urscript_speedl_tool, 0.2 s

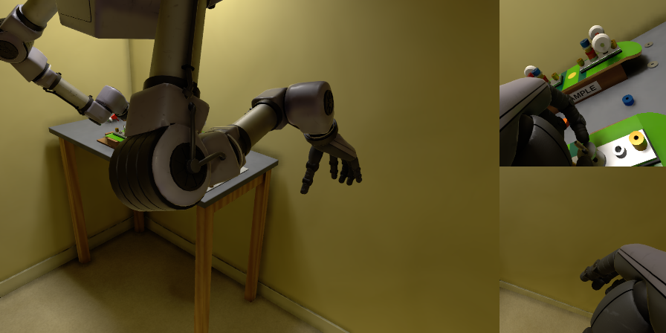R 193 343 673, 0 100 0, 77 0 63, 96, tips 15 -12 123, 26 105 124, 5 106 125, -16 106 122, -40 102 103. L -363 498 1245, 14 98 10, -40 15 -91, 7, tips 16 -30 108, 22 -58 110, 5 -45 64, -12 -42 57, -28 -39 52. Base. Camera 1348, 4 43 90, 100 -8 0

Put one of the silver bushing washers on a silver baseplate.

speedl(in_tool([0.000, 0.000, 0.000, 0.00, 0.00, 0.00]), a=5) # right
rq_move(0) # right
set_thumb([0.000, 0.000, 0.000]) # right
set_index([0.000, 0.000, 0.000]) # right
set_middle([0.000, 0.000, 0.000]) # right
set_ring([0.000, 0.000, 0.000]) # right
set_little([0.000, 0.000, 0.000]) # right
speedl(in_tool([-0.002, 0.003, 0.025, 0.00, 0.00, 0.00]), a=5) # left
rq_move(255) # left
set_thumb([0.000, 0.000, 0.000]) # left
set_index([0.000, 0.000, 0.000]) # left
set_middle([0.000, 0.000, 0.000]) # left
set_ring([0.000, 0.000, 0.000]) # left
set_little([0.000, 0.000, 0.000]) # left
set_base([0.000, 0.000, 0.00])
